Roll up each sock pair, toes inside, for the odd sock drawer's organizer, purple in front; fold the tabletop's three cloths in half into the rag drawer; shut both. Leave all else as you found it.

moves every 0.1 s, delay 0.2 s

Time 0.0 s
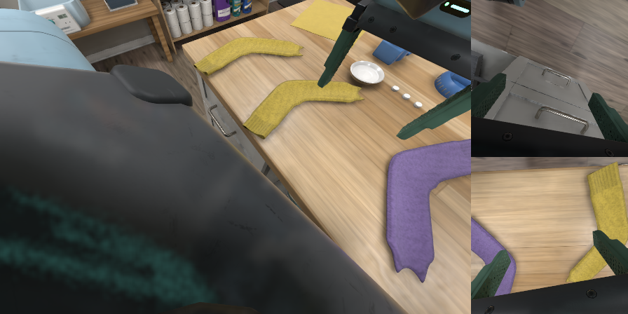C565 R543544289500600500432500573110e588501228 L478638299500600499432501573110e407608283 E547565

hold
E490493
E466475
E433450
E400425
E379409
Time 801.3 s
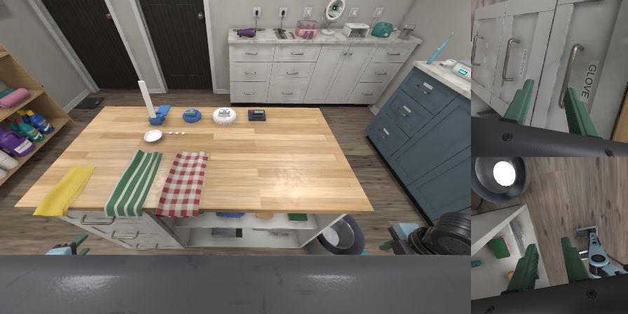C550 R614643273500600500500500400031e647547217 L368666284474565571500426568041e356558233 E500550

L499531501
L500521500501500500500
L499510500
hold
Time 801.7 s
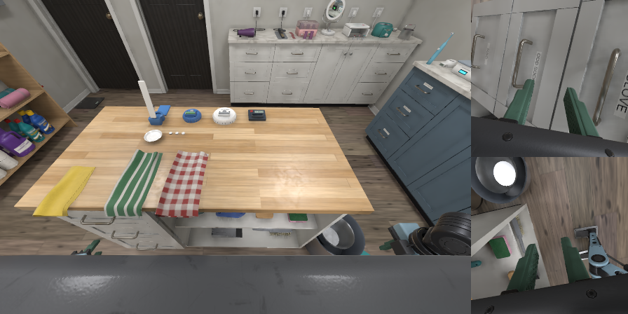C550 R614643273500600500500500400031e647547217 L368680284474562574500423564041e361572239 E500550

L500500500
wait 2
R500503499 L500503499
R500507499e500501506 L500508498e499507495
R500511499499500500500e500504507 L500512497499500500500e497512492
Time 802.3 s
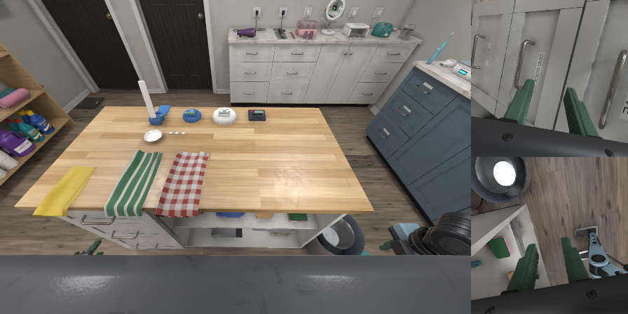C550 R614644273500600500500500400031e647547218 L368681284474562574500423564041e361573240 E500550

R499515498e500510505 L500515497e496515494
R500517500e500513503 L500516500e497517496
R500520500e500515505 L499520500500500500500e498521496
R500523500e500516507 L500523500e499523497
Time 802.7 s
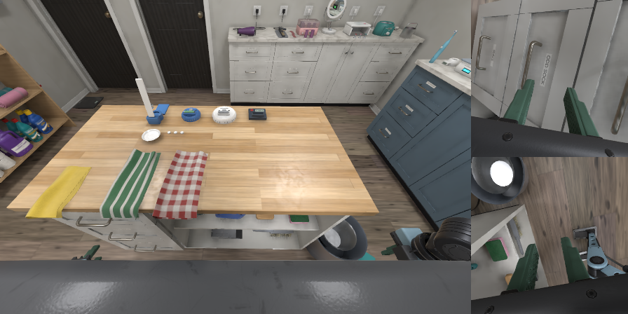C550 R614643268500600499500499400031e647544216 L368681279474563573500424565041e360573233 E500550

R500525500e500517508 L500525500e500525498
R500522500e500517505 L500522501e499522498
R500518500e500516503 L500518501e498519499
R500519500e500516504 L500519500e499520499
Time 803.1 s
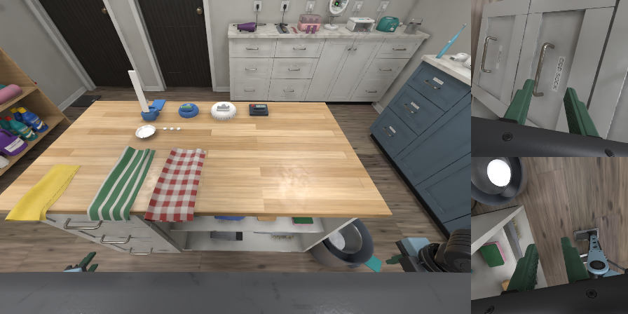C550 R614643263500600499500499400031e647541213 L368681273474563573500424566041e360573227 E500550

R500520500e500516504 L500519500e499520499
R500520501e500516504 L500519501e499520499
R500519501e500516504 L500519502e499520499
R500521500e500517504 L500521501e500522499
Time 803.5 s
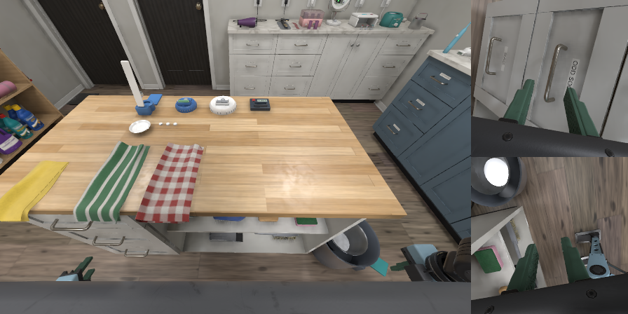C550 R614642259500600499500499400031e647537211 L368680270474563573500424565041e360571223 E500550

R500520500e500516504 L500520500e500521499
R500520500e500517505 L500520500e500521499
R500520500e500517504 L500520500e500521499
R500519501e500516504 L500519500e500520500
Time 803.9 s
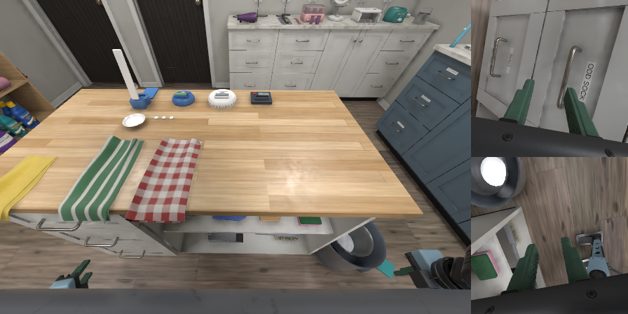C550 R614641256500600499500499400031e647536210 L368679267474563573500424565041e359571219 E500550

R500521501e500516505 L500520501e501521500
R500519500e500515504 L500519501e500520500
R500520500e500516504 L500520500e500521499
R500522500e500517505 L500522500e501522499
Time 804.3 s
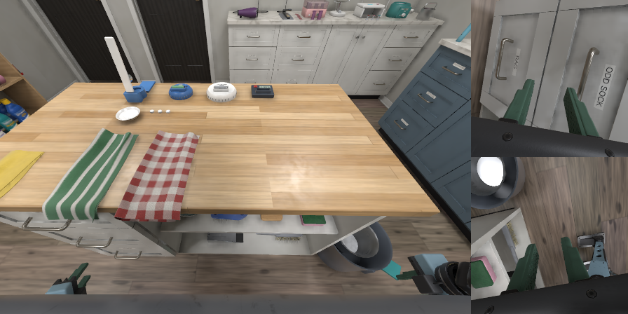C550 R614641254500600499500499400031e647534210 L368679265474563573500424565041e360571217 E500550

R500521500e500516505 L500521501e501521500
R500519500e500515505 L500519501e500520500
R500519500e500515505 L500520500e500520500
R500520500e500516506 L500520500e501521500
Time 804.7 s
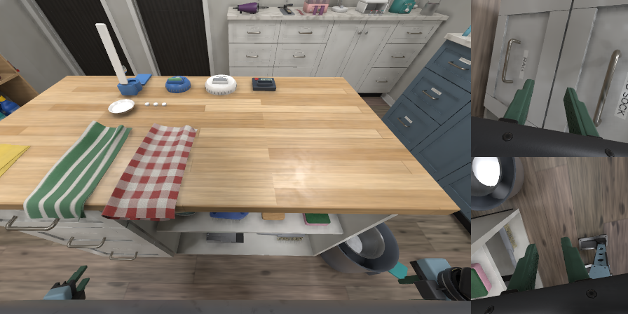C550 R614641252500600499500499400031e646532210 L368679263474563573500424565041e360571214 E500550

R500520501e500515506 L500520500e501520500
R500518501e499514505 L500518500e500519500
R500519500e499515505 L500519500e500520501
R500520500e499515506 L500520500e500520501
